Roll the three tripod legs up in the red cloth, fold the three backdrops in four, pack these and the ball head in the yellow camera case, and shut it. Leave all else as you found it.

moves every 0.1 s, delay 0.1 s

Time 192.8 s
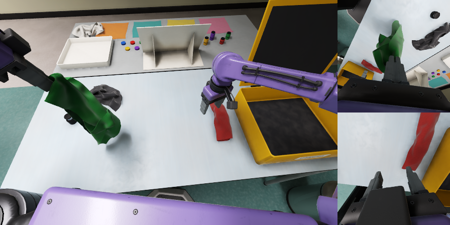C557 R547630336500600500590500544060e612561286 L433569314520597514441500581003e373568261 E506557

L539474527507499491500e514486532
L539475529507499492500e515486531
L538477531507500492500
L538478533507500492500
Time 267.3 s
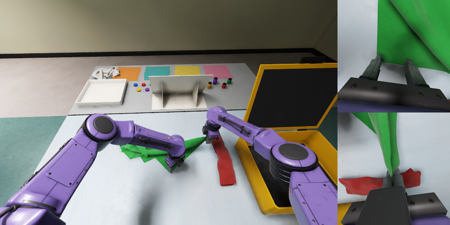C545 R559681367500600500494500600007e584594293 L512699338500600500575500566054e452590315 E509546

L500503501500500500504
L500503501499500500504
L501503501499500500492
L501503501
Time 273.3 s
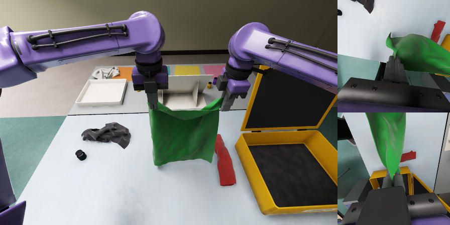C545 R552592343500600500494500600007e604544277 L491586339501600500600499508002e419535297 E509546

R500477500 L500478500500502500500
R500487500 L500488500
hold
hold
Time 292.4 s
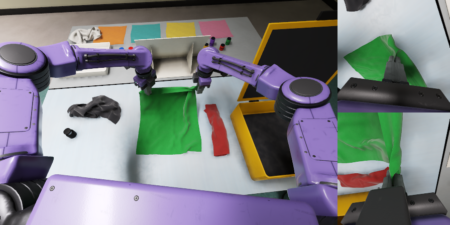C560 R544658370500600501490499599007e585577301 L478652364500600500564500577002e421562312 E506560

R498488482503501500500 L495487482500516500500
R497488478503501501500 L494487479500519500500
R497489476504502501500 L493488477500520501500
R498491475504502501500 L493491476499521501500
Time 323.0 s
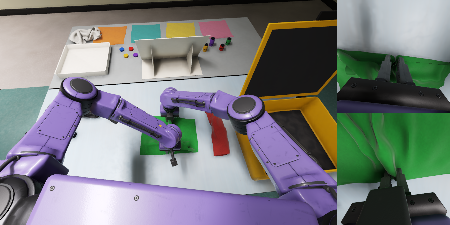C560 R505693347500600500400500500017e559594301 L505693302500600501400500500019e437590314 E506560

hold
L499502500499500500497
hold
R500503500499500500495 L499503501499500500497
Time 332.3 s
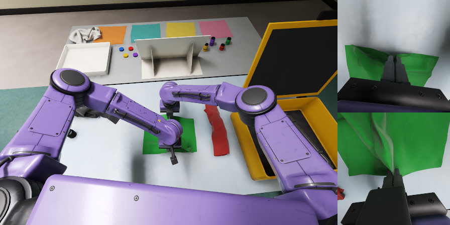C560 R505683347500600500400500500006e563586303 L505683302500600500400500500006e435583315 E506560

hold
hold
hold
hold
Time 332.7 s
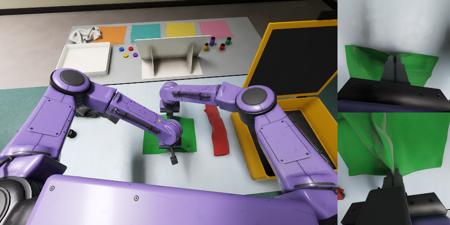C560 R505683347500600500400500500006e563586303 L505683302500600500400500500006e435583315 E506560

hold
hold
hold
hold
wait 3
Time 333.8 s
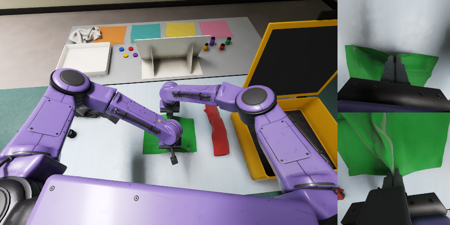C560 R505683347500600500400500500006e563586303 L505683302500600500400500500006e435583315 E506560

hold
hold
hold
hold
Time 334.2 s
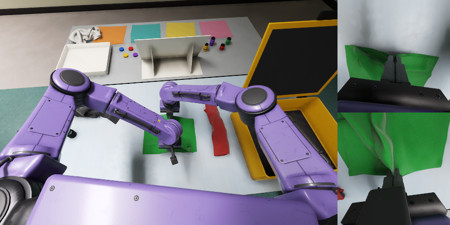C560 R505683347500600500400500500006e563586303 L505683302500600500400500500006e435583315 E506560

hold
hold
hold
hold
hold
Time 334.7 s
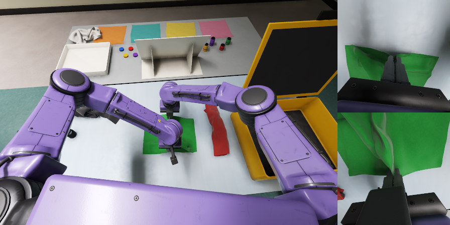C560 R505683347500600500400500500006e563586303 L505683302500600500400500500006e435583315 E506560

hold
hold
hold
hold
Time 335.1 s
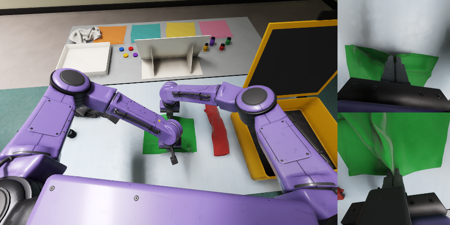C560 R505683347500600500400500500006e563586303 L505683302500600500400500500006e435583315 E506560

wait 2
R500497500 L500497500
R500493500 L499492500
R500485500 L499484500
R499477500 L499477499
R498470500e508482503 L498471499e492483500
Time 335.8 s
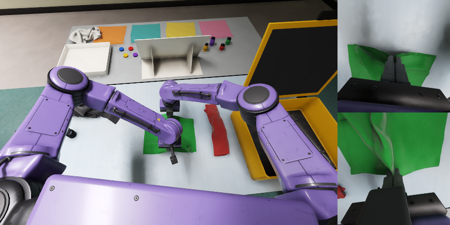C560 R505681347500600500400500500006e563585303 L505680302500600500400500500006e435582315 E506560

R497466500e507482503 L497467498
R495465500 L495466498
R494466500 L494467498
R492469500 L492469499
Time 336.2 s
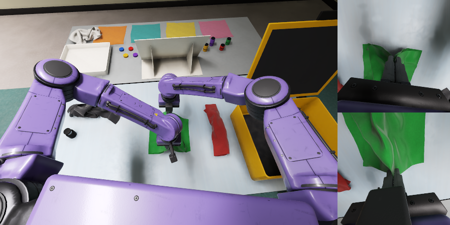C560 R504670347500600500400500501006e566579304 L504670301500600500400500500006e432576315 E506560

R490470499 L490471498
R486472499 L486473498e482481495
R481473498 L482474497e477482494
R476475498e484491499 L476475496e472484491
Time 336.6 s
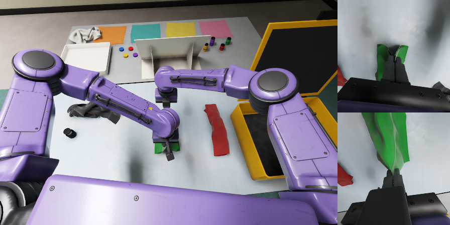C560 R501660347500600500400500500006e565573304 L500660301500600500400500500006e427568315 E506560

R472476498e480491500 L472476496e468485488
R470480497e478496498 L471480496
R472483498 L472483496
R477487498 L478488497
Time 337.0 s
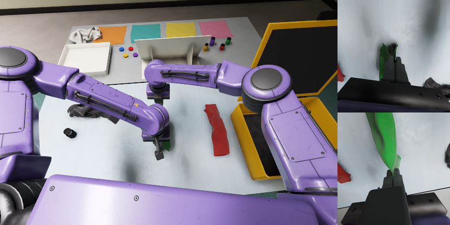C560 R493654347500600500400500500006e559570304 L493654300501600500400501500006e417563311 E506560

R484492499 L484492497
hold
hold
hold
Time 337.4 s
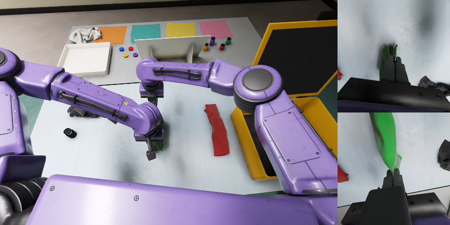C560 R487650346500600500400500500006e554570303 L487650299500600500400500500006e411561308 E506560

L500500500
hold
hold
hold
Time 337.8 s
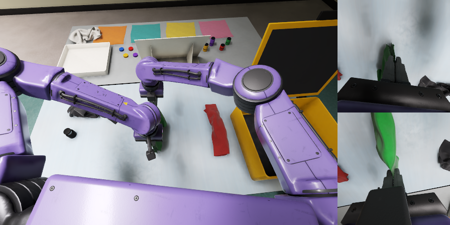C560 R487650346500600500400500500006e554570303 L487650299500600500400500500006e411561308 E506560

hold
hold
hold
hold
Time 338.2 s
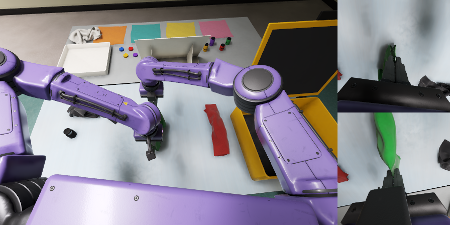C560 R487650346500600500400500500006e554570303 L487650299500600500400500500006e411561308 E506560

hold
hold
hold
hold
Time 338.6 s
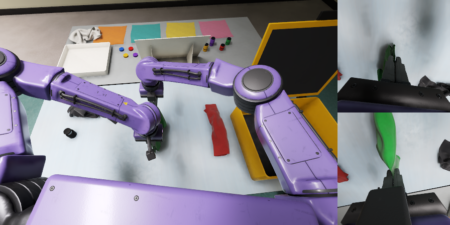C560 R487650346500600500400500500006e554570303 L487650299500600500400500500006e411561308 E506560

hold
L500500500
R500502500 L501502500
R501505500 L502505500
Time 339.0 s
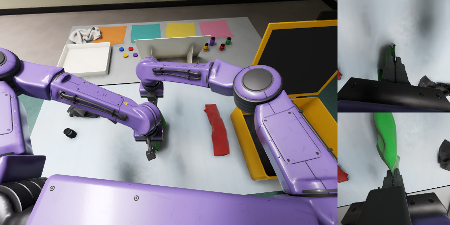C560 R487650346500600500400500500006e554570303 L487650299500600500400500500006e411561308 E506560

R503511500 L505511501
R506515500 L508515501
R511517501 L513517502
R515517501 L518517502e520514510
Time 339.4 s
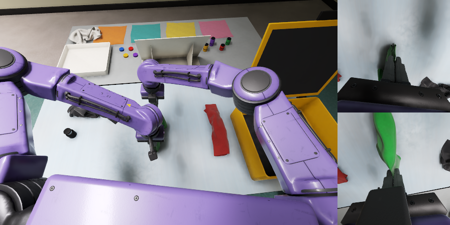C560 R488654346500600500400500500006e554571303 L488654299500600500400500500006e413562309 E506560

R520515502 L522515502
R524514502 L526514502
R527512502 L528512502
R529511503e524503501 L530511503
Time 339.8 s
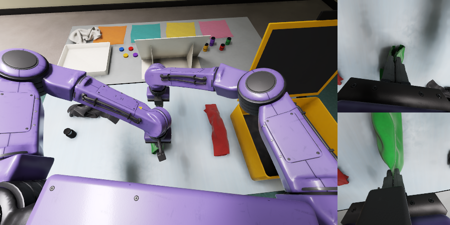C560 R494659347500600500400500500006e558573304 L495659300500600500400500500006e420566312 E506560

R530511503e524504501 L530511503
R530512503e524505500 L530511503
R529513503 L529512503
R527514503 L528514502e527515504
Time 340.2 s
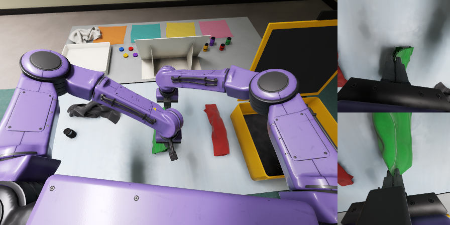C560 R504663348500600500400500500006e566574304 L505663301500600500400500500006e430569315 E506560

R526515503 L527515502e525516502
R524516502 L526516502
R524516503 L525516503
R524518502 L525517503
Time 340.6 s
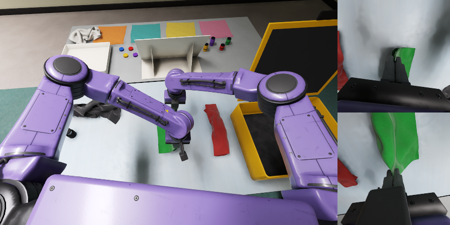C560 R512668349500600500400500500006e572575304 L514668302500600500400500500006e439574316 E506560

R524518502 L525518502
R524518502 L525517503e524518497
R524518502e516511496 L524518502
R523518502 L524518503
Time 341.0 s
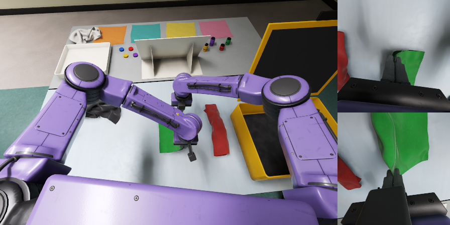C560 R520674349500600500400500500006e576578303 L522674303500600500400500500006e448579316 E506560

R524519503 L524519502
R523519503 L524518502
R523519503 L524519502
R522519502 L523519502
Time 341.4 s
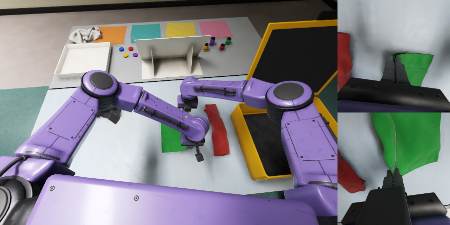C560 R527680350500600500400500500006e580581302 L529680303500600500400500500006e455584314 E506560

R522520502 L523519503
R522520502 L522519502e519518490
R520519502 L521518502e519519489
R517517501 L518517502
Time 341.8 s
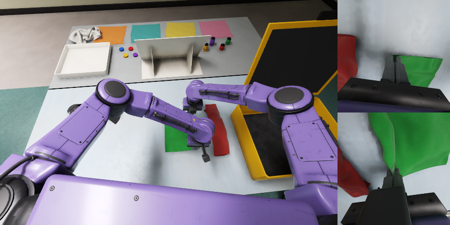C560 R535686351500600500400500500006e583585301 L537686304500600500400500500006e463590311 E506560

R513513501 L514513502
R509509501 L510509501
hold
L502502500
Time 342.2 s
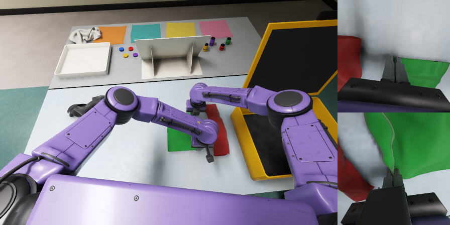C560 R539690351500600500400500501006e584588300 L542690305500600500400500500006e468594308 E506560

R501500500
hold
hold
hold
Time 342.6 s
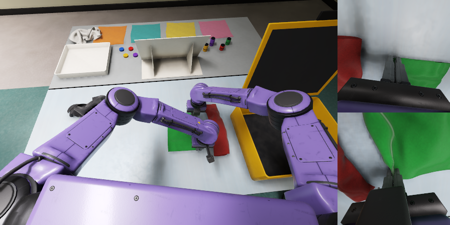C560 R539691352500600500400500501006e585588300 L542690305500600500400500500006e469595308 E506560

hold
hold
hold
hold
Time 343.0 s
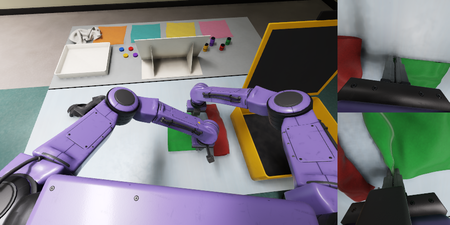C560 R539691352500600500400500501006e585588300 L542690305500600500400500500006e468595308 E506560

hold
hold
hold
hold
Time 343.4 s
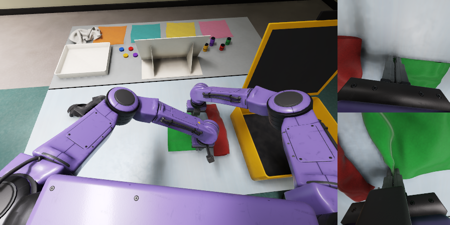C560 R539691352500600500400500500006e585588300 L542690305500600500400500500006e468595308 E506560

hold
L500500500500500500510
R501500500500500500505 L502500500
R502500500500500500507 L503500500
R504500501 L504500500500500500497
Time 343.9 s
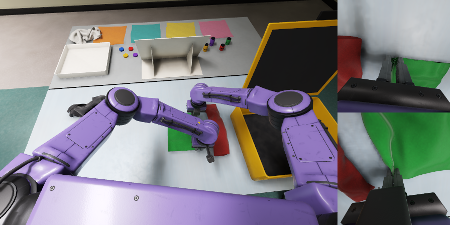C560 R539691352500600500400500500012e585588300 L542690305500600500400500500016e469595308 E506560

R504500501500500500506 L504500500500500500503
R504500501 L504500500
R504500500500500500507 L505500500500500500506
R504500500 L505500500
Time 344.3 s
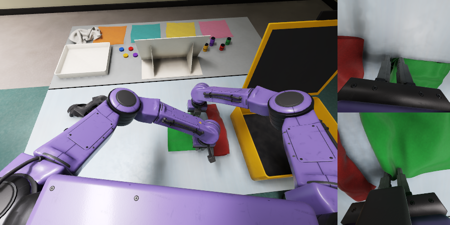C560 R540691352500600500400500500019e585588300 L543691305500600500400500500019e470595307 E506560

R504500500 L504500500
R503500500 L503500500
hold
hold
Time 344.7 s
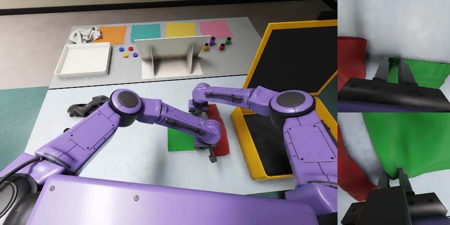C560 R542691352500600500400500500026e586588299 L544691305500600500400500500026e471595307 E506560

L500500500
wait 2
R505499501 L505500501
R510498501500500500503 L510499501500500500503
R515495501 L515496501
R516490501500500500505e515495496 L516490501500500500506e510500495
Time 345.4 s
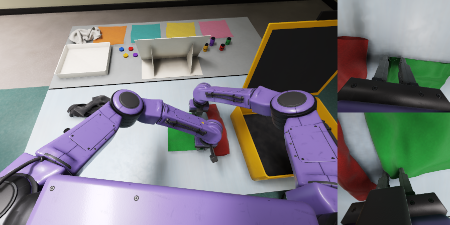C560 R543690352500600500400500500029e587587299 L546691305500600500400500500029e472595306 E506560

R512475500 L510475501e502490503
R505461499500500500506 L502460500500500500506e492477511
R499450498 L494450500e485468516
R497448497500502500500 L490448499e482466516
